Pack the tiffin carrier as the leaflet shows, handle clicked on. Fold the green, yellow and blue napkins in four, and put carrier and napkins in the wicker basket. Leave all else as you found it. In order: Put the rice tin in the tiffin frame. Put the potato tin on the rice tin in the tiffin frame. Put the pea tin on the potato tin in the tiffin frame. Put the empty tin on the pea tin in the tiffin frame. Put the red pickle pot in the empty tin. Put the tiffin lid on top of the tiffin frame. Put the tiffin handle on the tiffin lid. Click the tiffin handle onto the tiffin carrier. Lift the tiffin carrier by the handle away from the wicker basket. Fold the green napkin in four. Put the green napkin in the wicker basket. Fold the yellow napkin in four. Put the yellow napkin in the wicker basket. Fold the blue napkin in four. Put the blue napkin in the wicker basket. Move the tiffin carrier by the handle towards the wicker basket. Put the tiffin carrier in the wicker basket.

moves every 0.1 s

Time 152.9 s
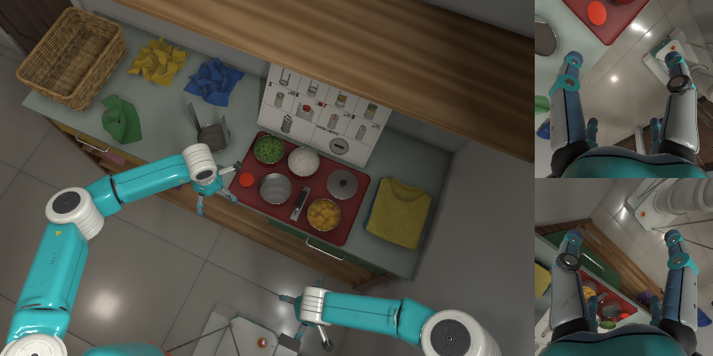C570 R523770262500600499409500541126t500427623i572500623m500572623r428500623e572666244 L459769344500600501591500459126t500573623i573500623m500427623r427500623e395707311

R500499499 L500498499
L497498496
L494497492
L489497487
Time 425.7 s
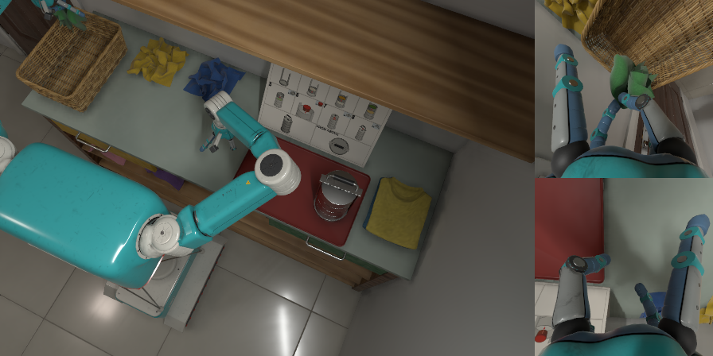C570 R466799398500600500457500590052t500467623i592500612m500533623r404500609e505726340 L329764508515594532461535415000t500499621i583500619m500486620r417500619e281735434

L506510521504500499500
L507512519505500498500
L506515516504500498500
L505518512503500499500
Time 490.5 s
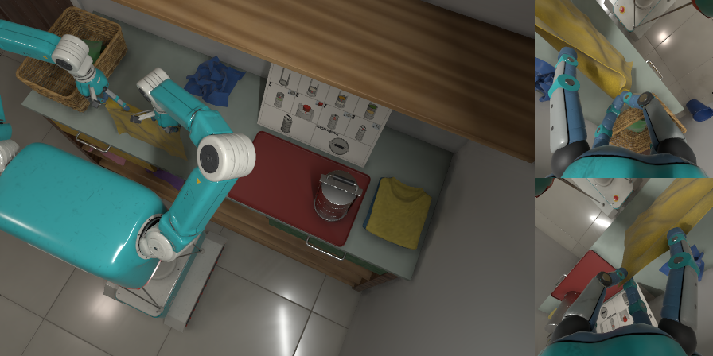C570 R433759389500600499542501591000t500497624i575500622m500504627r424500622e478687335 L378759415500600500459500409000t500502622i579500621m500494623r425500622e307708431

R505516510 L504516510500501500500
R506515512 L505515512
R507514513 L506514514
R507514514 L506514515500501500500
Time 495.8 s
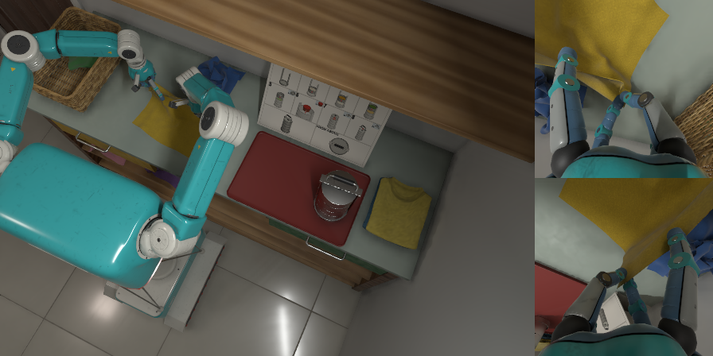C570 R446802424505600508554491584000t500497624i575500622m500504627r424500622e473711366 L394804457501600500425501434000t500502622i579500621m500494623r425500622e325738441

R491503486504500498500e492488497 L493504489500507500500
R491506486504500498500 L492506488500507500500
R491507486504500498500 L492506488500508500500
R491507487505500497500 L492505488500508500500
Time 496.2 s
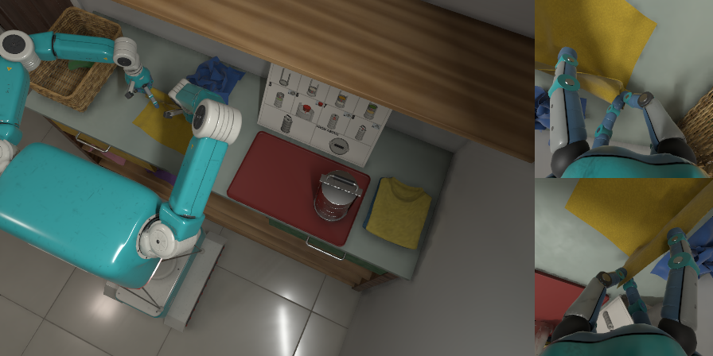C570 R443805419509599513553484583000t500497624i575500622m500504627r424500622e470707365 L391807452501600500418501443000t500502622i579500621m500494623r425500622e321738442

R492508486505500497500 L493505488500507500500
R492508486504500498500e489495501 L493505488499507500500
R492508487504500498500e494499502 L492506488499507500500
R492509487504500498500e497503504 L492506488500507500500
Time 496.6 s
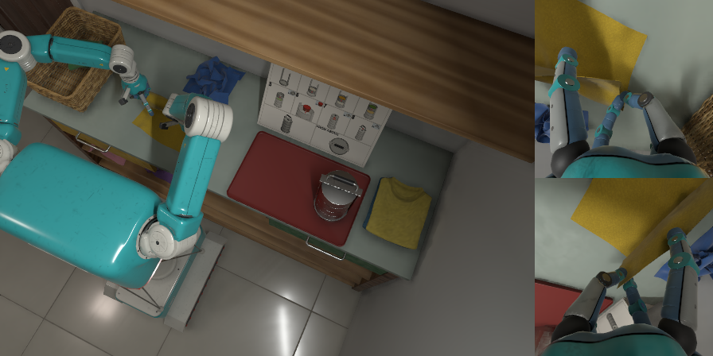C570 R439809413513597520552477582000t500497624i575500622m500504627r424500622e465704365 L388810447500600500413500452000t500502622i579500621m500494623r425500622e318739442

R491510487503500498500e498504505 L492507487500507500500
R492510487503500498500e493503505 L492507487500507500500
R492509487503500498500 L492508488500507500500
R492508488503500498500 L492508487500507500500
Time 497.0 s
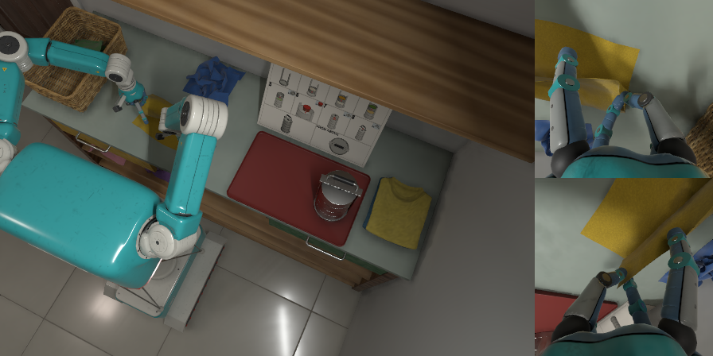C570 R436814408516596524552471581000t500497624i575500622m500504627r424500622e462705367 L384814442500600500408500461000t500502622i579500621m500494623r425500622e315740443

R492509488503500498500 L492508487500507500500
R493509489 L493508488500507500500
R494507490502500499500 L493507490500506500500
R495506491502500499500 L494505492500504500500
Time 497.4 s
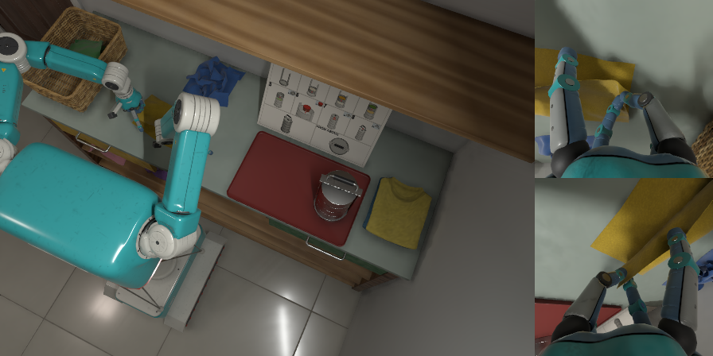C570 R433818404518595527551468580000t500497624i575500622m500504627r424500622e458706369 L381818438500600500405500470000t500502622i579500621m500494623r425500622e313742443

R496505493502500499500 L496504493500503500500
R497503495 L497503494500503500500
R498502496501499499500 L498502496
L498500498500501500500
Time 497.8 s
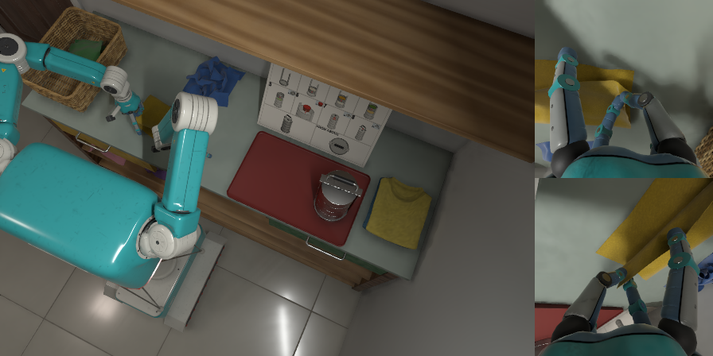C570 R432820402519594529550466579000t500497624i575500622m500504627r424500622e456707371 L380820436500600500404500473000t500502622i579500621m500494623r425500622e312742443

R499499499
hold
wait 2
R499499499 L499500498
R498500498
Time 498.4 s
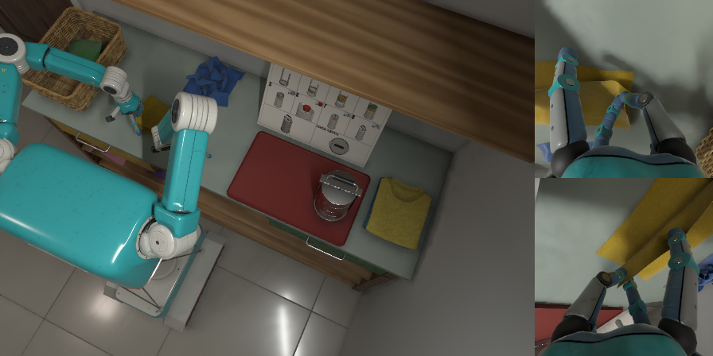C570 R432820402519594529550465579000t500497624i575500622m500504627r424500622e456707371 L380820435500600500404500473000t500502622i579500621m500494623r425500622e312743443

R497501497 L498501497
R497502496 L497502497
R496503495e494502503 L496504496
R495503494 L496505495
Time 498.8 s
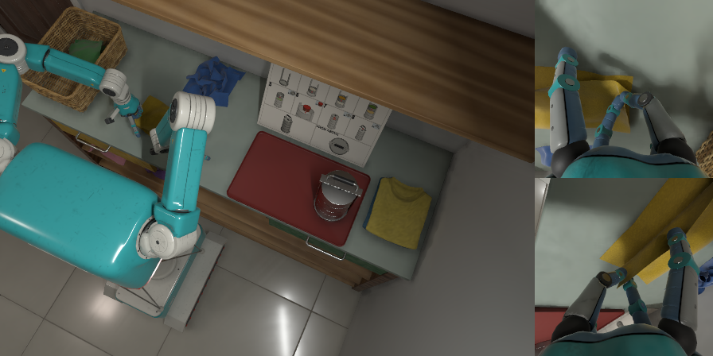C570 R430822401519594529550465579000t500497624i575500622m500504627r424500622e455708372 L379822434500600500404500473000t500502622i579500621m500494623r425500622e311743443

R495503494 L496505495
R495504494 L497504496
R496504495 L498504497
R497504496 L498505498
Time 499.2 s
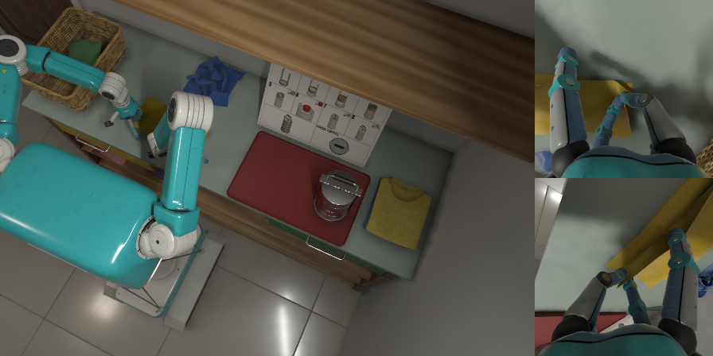C570 R429824399519594529550465579000t500497624i575500622m500504627r424500622e453710373 L377824433500600500404500473000t500502622i579500621m500494623r425500622e310744443

R498504497 L499504499
R499503498 L500503499
R499501499 L500502499
R499501499
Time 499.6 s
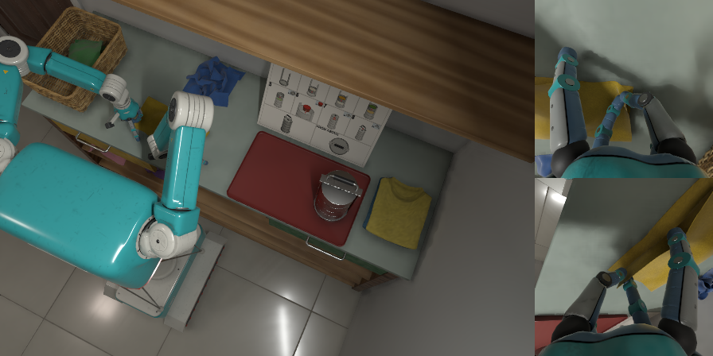C570 R428825398519594529550465579000t500497624i575500622m500504627r424500622e453712374 L377826433500600500404500473000t500502622i579500621m500494623r425500622e311746443

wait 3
Rt500525479i502500499m500459464r498500499 Lt500480484i502500499m500533471r498500499
Rt500510490i510500494m500478482r491500495 Lt500495493i508500495m500516486r490500494
Rt500491498i512500494m500506497r487500493 Lt500513500i513500491m500493497r488500494
Rt500485499i518500488m500517498r484500490 Lt500519502m500485500r483500489
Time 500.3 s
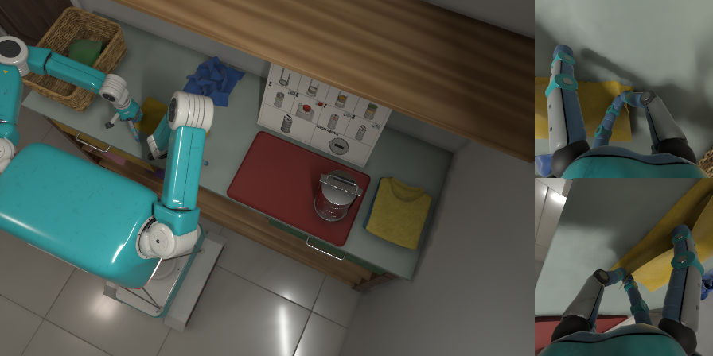C570 R428826398519594529550465579000t500495622i582500619m500504625r418500618e453712374 L377826433500600500404500473000t500505620i585500617m500493622r418500619e311746443

Rt500484500i513500491m500518496r486500490 Lt500520503i510500493m500482501r487500491
Rt500488501i509500493 Lt500513502i507500494m500486503r491500493
Rt500496501i506500495m500506499 Lt500504500i505500496m500494501r494500495
Rt500500501i503500497m500501501 Lr497500497
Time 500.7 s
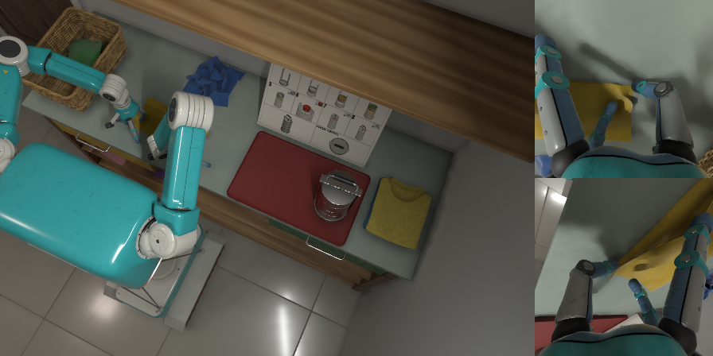C570 R428826398519594529550465579026t500480623i595500610m500520622r405500609e453712375 L377826433500600500404500473032t500523623i595500610m500478623r405500610e311746443

Rt500502500 Lm500501500r498500498
Lt500499500
Rt500501500i501500499 Lr499500499
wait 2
R499498497 L499494499t500498499m500503499
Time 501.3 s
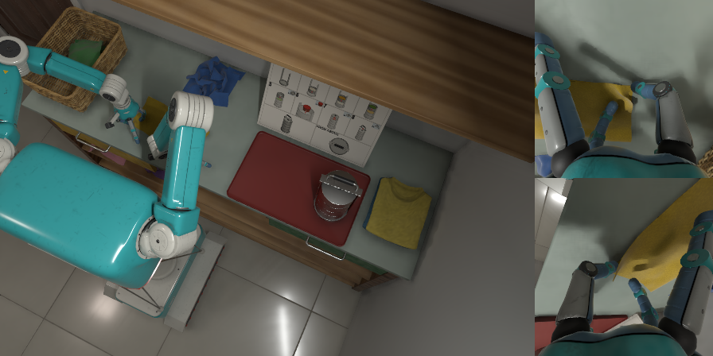C570 R428826398519594529550465579024t500481623i596500609m500519623r404500609e453712375 L377826433500600500404500473030t500522623i596500609m500478623r404500608e311746443

R497498495 L499489499t500489496i498500502m500516493r503500503
R495497492 L500484500t500498499i499500500m500504498r500500501
R494497490 L500482500500499500500t500489495i498500501m500516492r503500503
R493495489499500501500 L500485500500494500500t500503503i501500499m500494504r499500499
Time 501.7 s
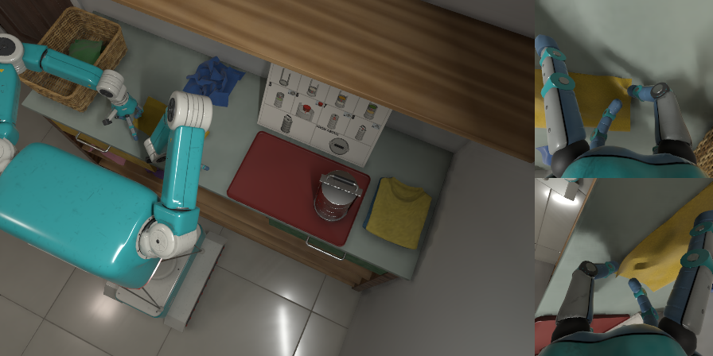C570 R426825395519594529550466579024t500481623i596500608m500519623r404500609e452712375 L377820433501600500404501472010t500514620i593500612m500490618r405500610e310743443

R493491489e495492496 L501489501500489500500t500496499i501500499m500505499r501500500
R495486491498501501500 L502492502500486500500t500506503i504500497m500491505r498500498
R497484492497501502500 L502493502500486500500r497500498
R498483494496500503500 L502494502500486500500t500504502m500493503r498500498
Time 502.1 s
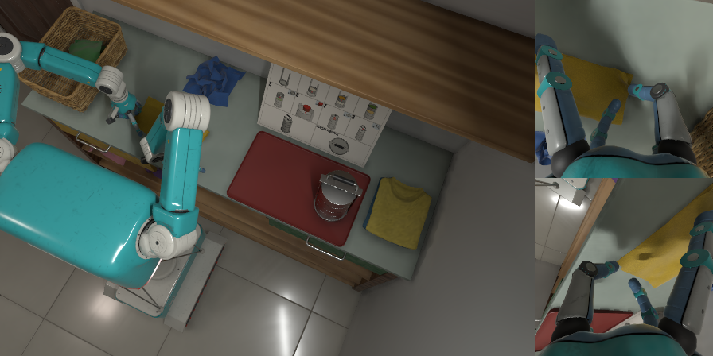C570 R424820391516595526552470580024t500481623i596500608m500519623r404500608e452707372 L378817434501600500412500453020t500518622i595500610m500484622r405500610e309741443

R500483495496500502500 L502494502500486500500r497500497
R501484496497499501500 L501494502500487500500
R503487497497497501500 L501494502500486500500r499500499
R506490499497495501500 L502494502500486501500
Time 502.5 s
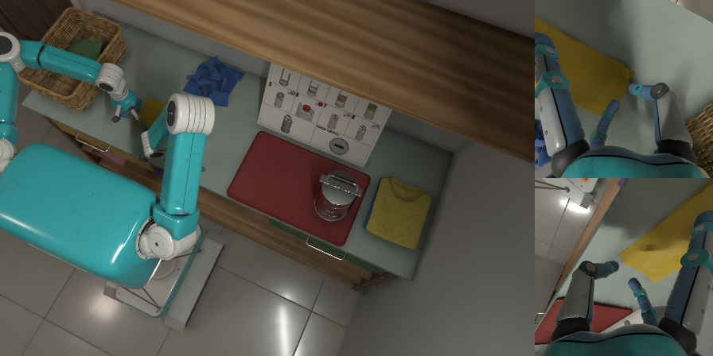C570 R425814390513597521550475583024t500481623i596500608m500519623r404500608e455701367 L379815435501600500424500435023t500518623i596500609m500482623r404500608e310740443

R508492499498494501500 L502494502500487501500
R510494500498494500500 L502494502501487500500e503493499
R510494501498493500500 L501493502501486500500
R510494501498493500500 L501493502500486500500
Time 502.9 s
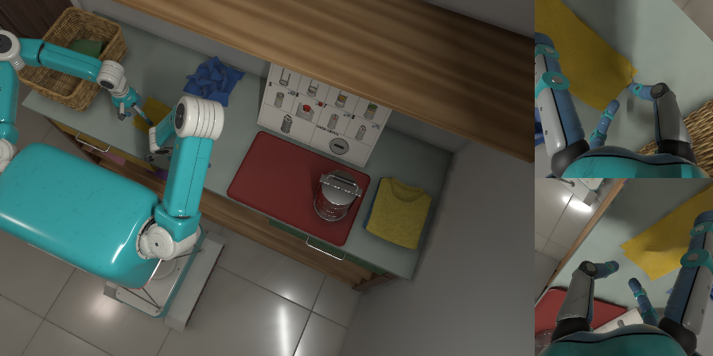C570 R429811390511598519541478588024t500481623i596500608m500519623r404500608e461700363 L380813436500600500438500421023t500519623i596500609m500482623r404500608e311738442

R510495500498493500500 L502494502500486500500
R510495501497493500500 L502494502500486500500
R510494501497493500500 L502495502500486500500
R511494501498493500500 L501496502500487500500
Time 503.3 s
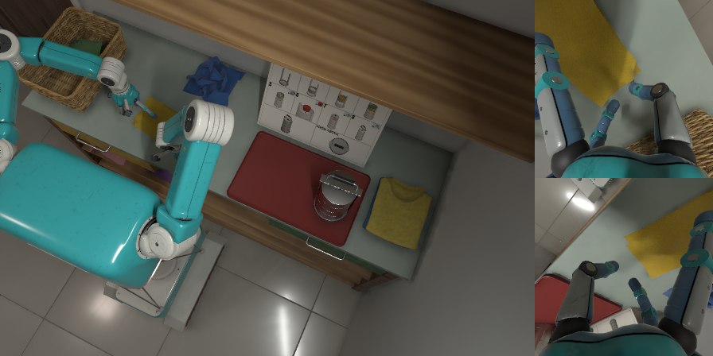C570 R433810390508598517532482593024t500481623i596500608m500519623r404500608e466699360 L381811438500600500456500410023t500519623i596500609m500482623r404500608e311737442

R511494501498493500500e511498492 L501497501500487500500
R510495501498494500500 L502498501500486500500
R509494501498494501500 L502499502500486500500
R510494500498493501500 L502499502500486500500
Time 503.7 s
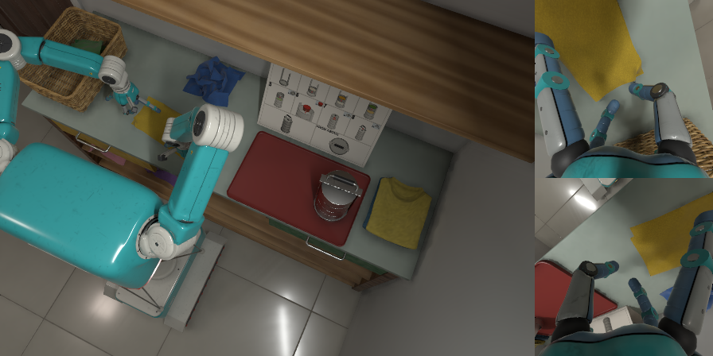C570 R438808391505599514522485596024t500481623i596500608m500519623r404500608e472699357 L382811439500600500476500403023t500519623i596500609m500482623r404500608e312737442

R510495500498493500500 L502499501500487500500
R510495501498493499500 L501499501501487500500
R510494501498493500500 L501499502501486500500
R510494501498493500500 L502499501500486500500
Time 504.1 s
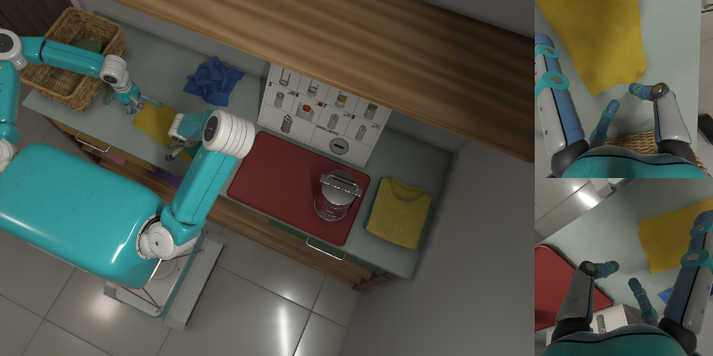C570 R443806391504599512512488599024t500481623i596500608m500519623r404500608e478700353 L382811440500600500497500400023t500519623i596500609m500482623r404500608e313737442

R510494501498493500500 L502499501500486500500
R510494501497493500500 L501499501500486500500
R510495500497493500500 L502499502500487500500
R510495501498494500500 L502499502500487500500
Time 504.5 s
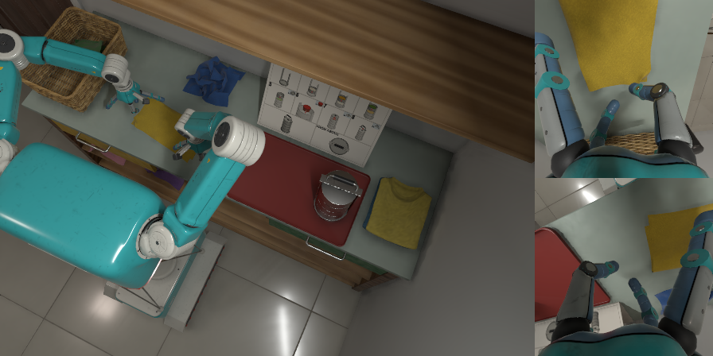C570 R447804392503600508501492600024t500481623i596500608m500519623r404500608e483701350 L383811440500600500517500401023t500519623i596500609m500482623r404500608e314737442

R510494501498494500500 L501499501500486500500e503495499
R510494501498493500500 L501499501500486500500
R510494501498493500500 L502499501501487500500
R510495501498493500500 L502500501500487500500
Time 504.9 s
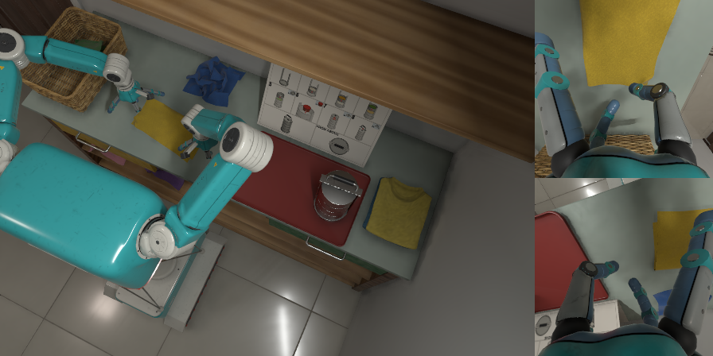C570 R451802393502600505491495599024t500481623i596500608m500519623r404500608e487703347 L384811441500600500537500407023t500519623i596500609m500482623r404500608e315736442

R509494501498493501500 L502499502500486500500
R510494500498493500500 L502499501500486500500
R510495501498493500500 L502499501500486500500
R510495501497493500500 L501499501500486500500
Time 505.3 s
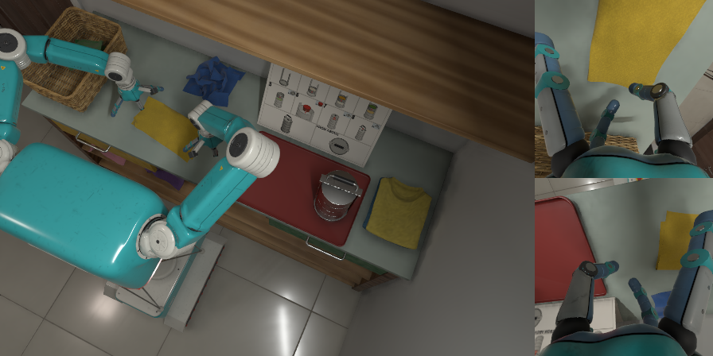C570 R456800393500600502480498598024t500481623i596500608m500519623r404500608e491705344 L385811442500600500556500417023t500519623i596500609m500482623r404500608e316736442

R511495502498493500500 L501499502501486500500
R511496502499493500500 L502499502501487500500
R512496502499493500500 L502499501500487500500
R513497504499493500500e503502497 L501499501500486500500
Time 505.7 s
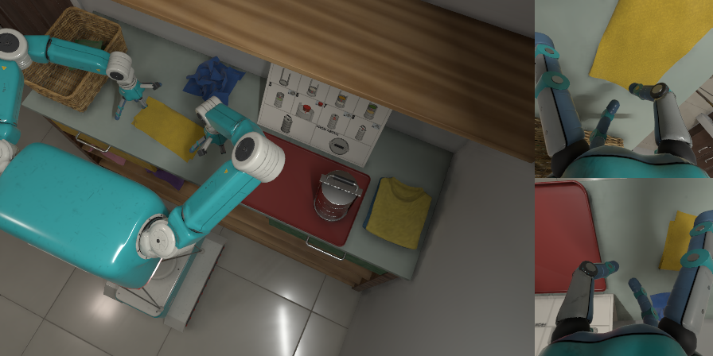C570 R461799394500600500470500595024t500481623i596500608m500519623r404500608e494707342 L386812443500600500572500430023t500519623i596500609m500482623r404500608e317736442

R513498505500493500500 L501500502500486500500
R512499504500494499500 L501505501500489500500
R511499503500495499500 L501510500500491500500
R509499503500495500500 L500514499500493500500
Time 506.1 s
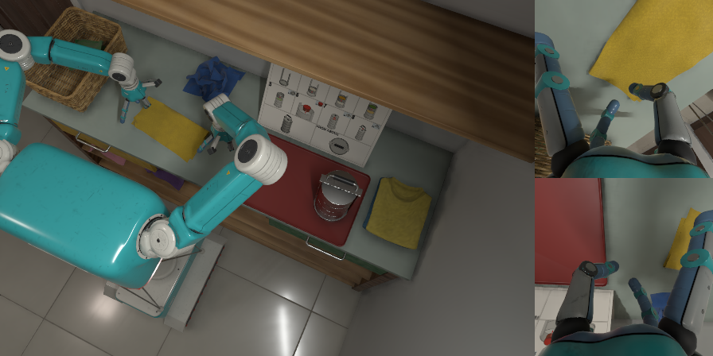C570 R466799396500600500461501592024t500481623i596500608m500519623r404500608e495708341 L387815444500600500582500443023t500519623i596500609m500482623r404500608e318737442

R507498502500496500500 L499515499500495500500
R505498501500497500500 L499512499500496500500
R504499501 L500508500501497500500
R502499500
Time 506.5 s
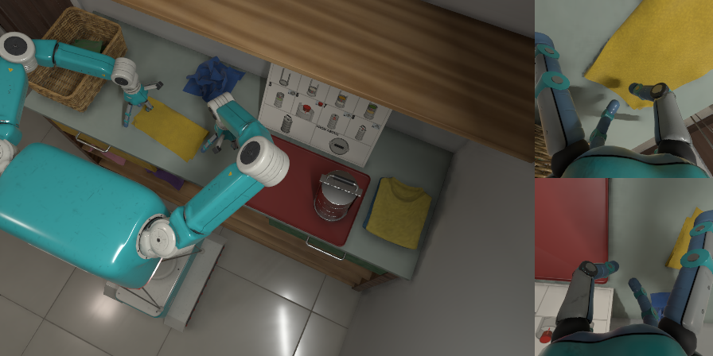C570 R469799397500600500458500591024t500481623i596500608m500519623r404500608e496709341 L386820444500600500585500447023t500519623i596500609m500482623r404500608e319740442

L499500499
hold
hold
L500500499
L499501499
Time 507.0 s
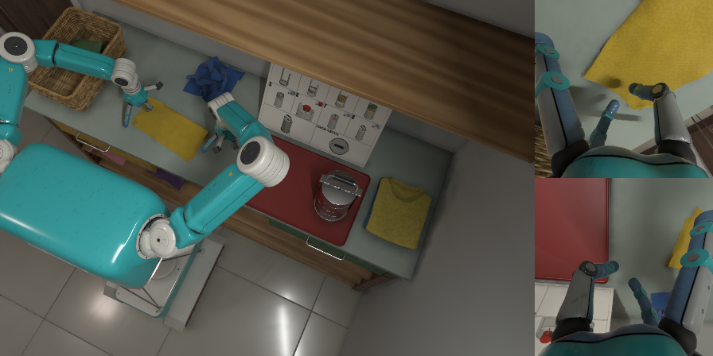C570 R469799397500600500458500591024t500481623i596500608m500519623r404500608e497709341 L386821444500600500585500447023t500519623i596500609m500482623r404500608e319741442

L499502499
L498503499
L498505499
L497506499
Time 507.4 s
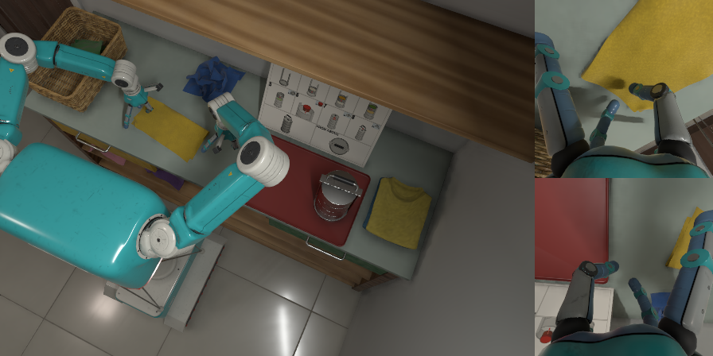C570 R469799397500600500458500591024t500481623i596500608m500519623r404500608e497709341 L386823444500600500585500447023t500519623i596500609m500482623r404500608e319742443

L497507499
L498507499
L499506499
L499504499
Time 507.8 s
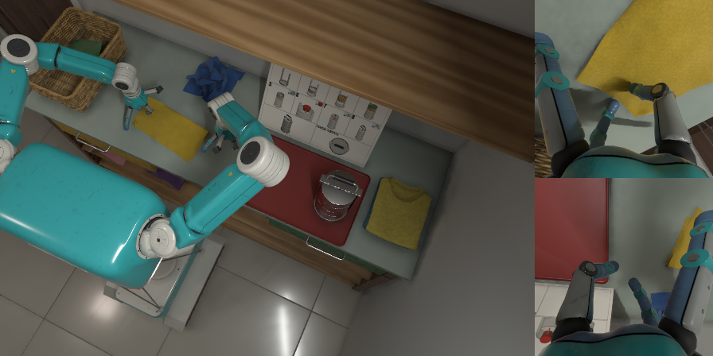C570 R469799397500600500458500591024t500481623i596500608m500519623r404500608e497709341 L385826443500600500585500447023t500519623i596500609m500482623r404500608e319744443

L499503499
L500503499
L500502499499500500500
L500502499
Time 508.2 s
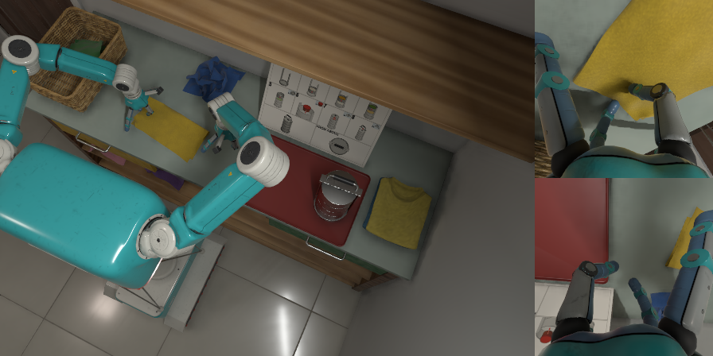C570 R469799397500600500458500591024t500481623i596500608m500519623r404500608e497709341 L385827443500600500585500447023t500518623i596500609m500482623r404500608e319745443

hold
hold
Lt500497500m500504500
Lt500496500
Lm500505500
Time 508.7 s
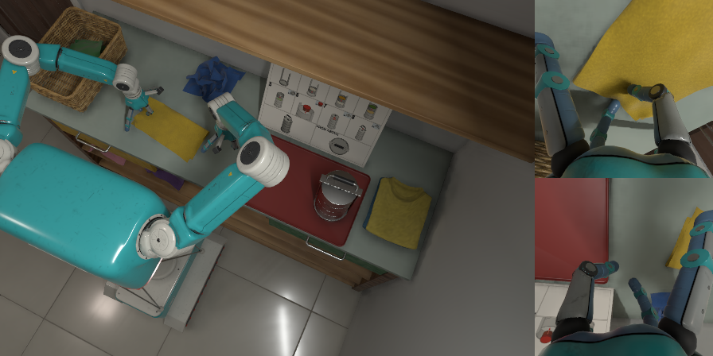C570 R469799397500600500458500591024t500481623i596500608m500519623r404500608e497709341 L385828443500600500585500447018t500515623i596500609m500484623r404500608e319745443

Lt500496500m500505500
Lt500496500
Lm500505500
Lt500496500m500505500
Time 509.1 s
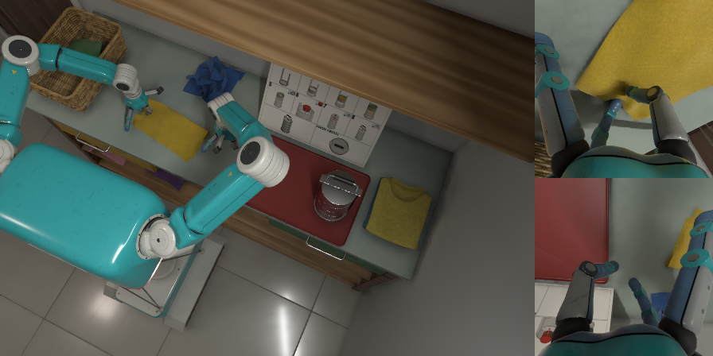C570 R469799397500600500458500591024t500481623i596500608m500519623r404500608e497709341 L385827443500600500585500447012t500512623i596500609m500487623r404500608e319745443

Lt500496500m500501500
L499502499t500495500m500499500
Lt500495500
Lt500495500
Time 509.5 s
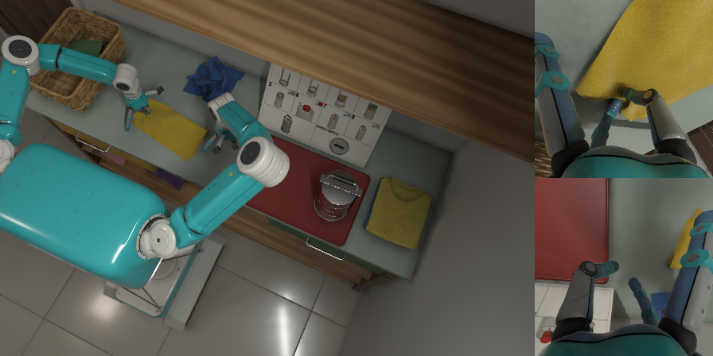C570 R469799397500600500458500591024t500481623i596500608m500519623r404500608e497709341 L385827443500600500585500447008t500508623i596500609m500486623r404500608e319745443

L498502499500500500500t500499499m500502499
Lt500490493i498500502m500517491r502500502
L498502500t500481485i496500504m500530479r505500504
Lt500476481i495500504m500535471
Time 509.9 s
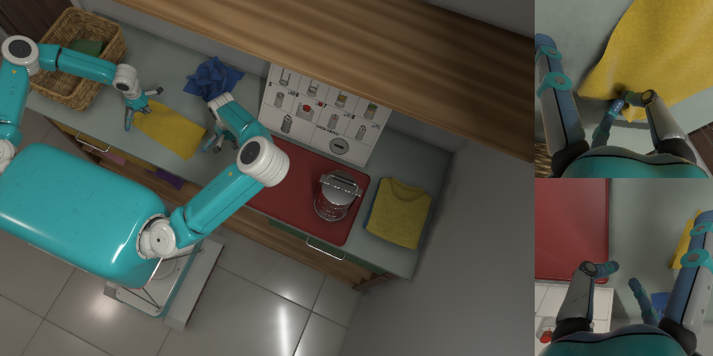C570 R469799397500600500458500591024t500481623i596500608m500519623r404500608e497709341 L385828443500600500585500447000t500504621i594500611m500491621r406500611e319745443

Lt500478483i494500505m500532473r505500504
Li495500504r505500504
Li495500504r505500504
Li495500504r506500504
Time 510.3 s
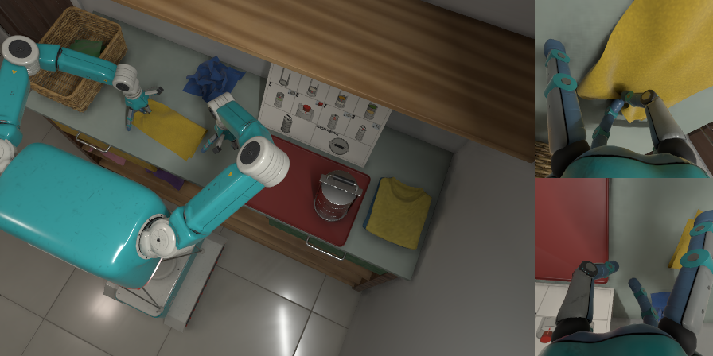C570 R469799397500600500458500591024t500481623i596500608m500519623r404500608e497709341 L385828443500600500585500447000t500504621i588500615m500491621r412500615e319745443

Lr506500504
L500499499r506500504
L501497499i498500501r506500503
L501495498r505500503
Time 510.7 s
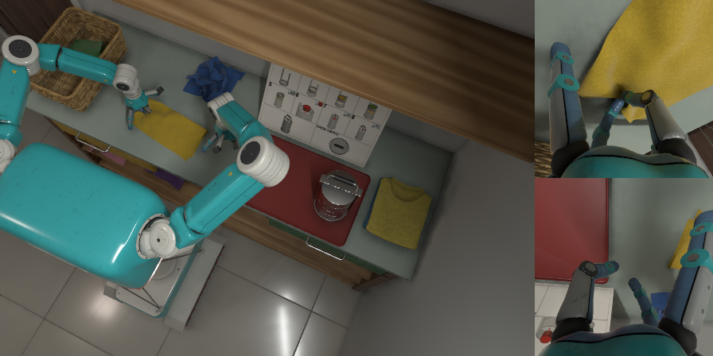C570 R469799397500600500458500591024t500481623i596500608m500519623r404500608e497709341 L385827443500600500585500447000t500504621i585500618m500491621r419500619e319745443

L502492498r504500502
L502490498i497500502r504500502
L503489497i496500502e502492499
L504489497e503492499
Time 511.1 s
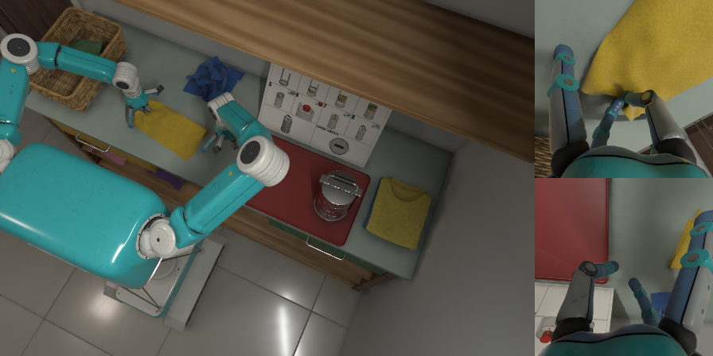C570 R469799397500600500458500591024t500481623i596500608m500519623r404500608e497709341 L386824442500600500585500447000t500504621i581500619m500491621r423500621e319743443

L505489496i498500501r502500501e504495499
L505490496i498500501e504496499
L505490496i497500501e503495499
L506489496i498500501
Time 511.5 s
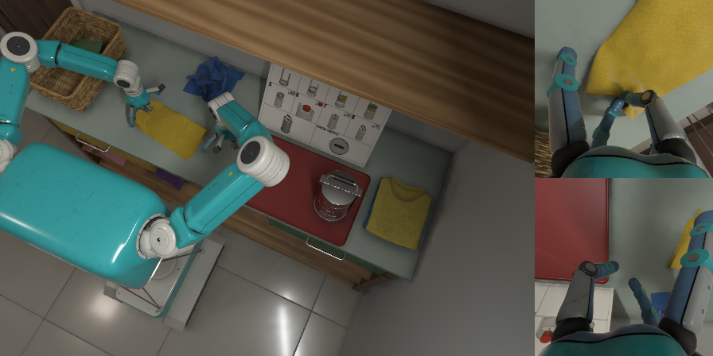C570 R469799397500600500458500591024t500481623i596500608m500519623r404500608e497709341 L389820441500600500585500447000t500504621i578500621m500491621r424500622e321740442

L506491495i498500501
L506491496i497500501
L505492497i498500501
L503493497
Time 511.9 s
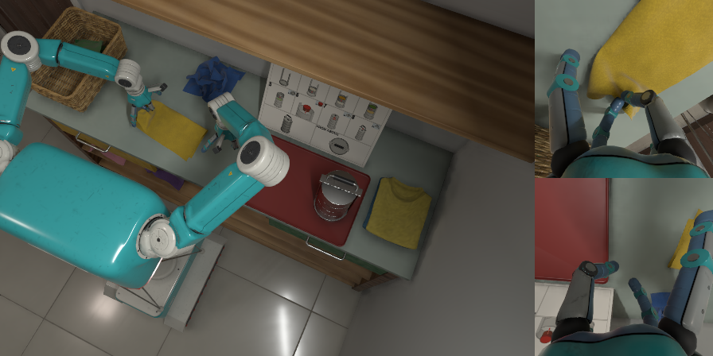C570 R469799397500600500458500591024t500481623i596500608m500519623r404500608e497709341 L391817440500600500585500447000t500504621i576500622m500491621r424500622e323739442

L503494497i499500500
L502495497
L501496498
hold
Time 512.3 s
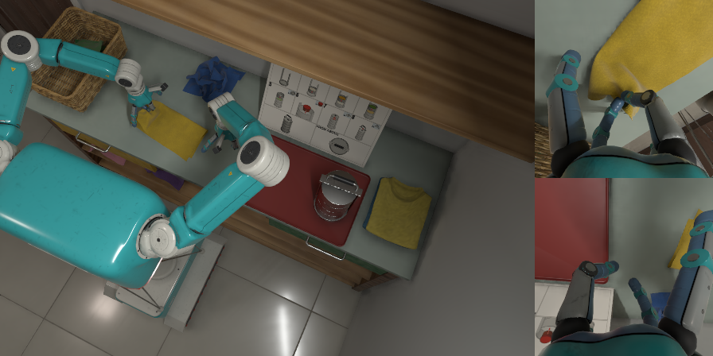C570 R469799397500600500458500591024t500481623i596500608m500519623r404500608e497709341 L392815439500600500585500447000t500504621i575500622m500491621r424500622e324738442

hold
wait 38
L500498499
L501497498
L503496498
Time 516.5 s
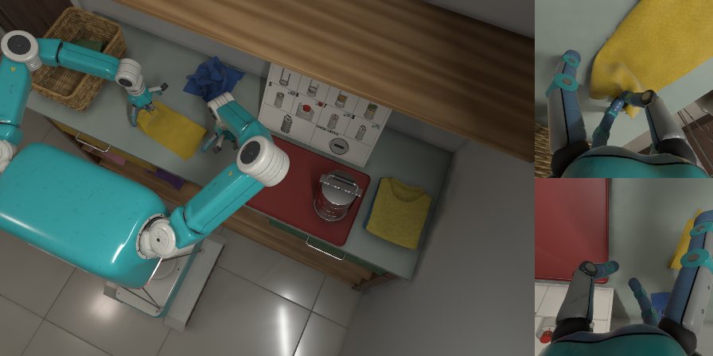C570 R469799397500600500458500591024t500481623i596500608m500519623r404500608e497709341 L392815439500600499585500447000t500504621i575500622m500491621r424500622e324738442

L504495497
L505494496
L507492494
L508491494
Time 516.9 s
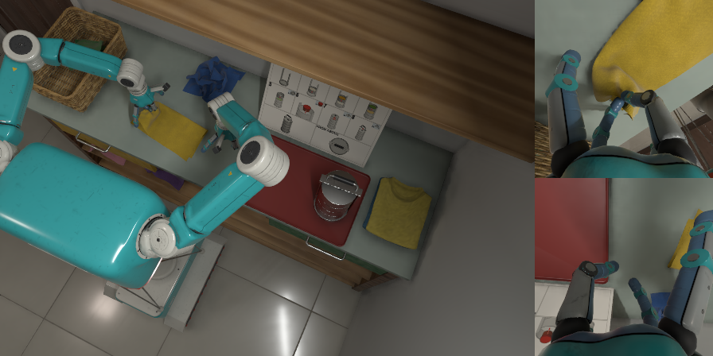C570 R469799397500600500458500591024t500481623i596500608m500519623r404500608e497709341 L395813437500600500585500447000t500504621i575500622m500491621r424500622e326737441

L509490494
L509490493
L508491493
L508491494
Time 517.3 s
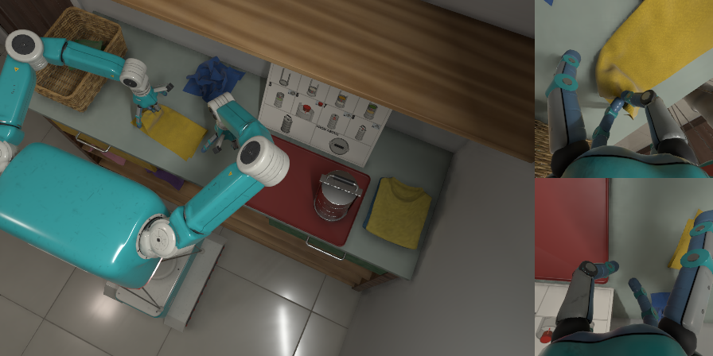C570 R469799397500600500458500591024t500481623i596500608m500519623r404500608e497709341 L399809434500600500585500447000t500504621i575500622m500491621r424500622e329735440

L509491494
L509492493
L509493493
L509493493
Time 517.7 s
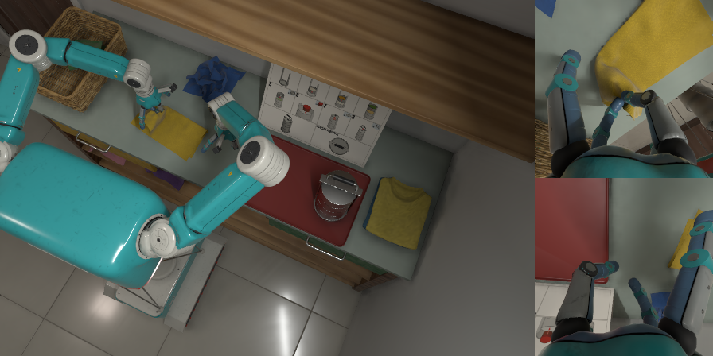C570 R469799397500600500458500591024t500481623i596500608m500519623r404500608e497709341 L403806432500600499585500447000t500504621i575500622m500491621r424500622e333734439

L510493493
L510494493
L509495494
L508496494
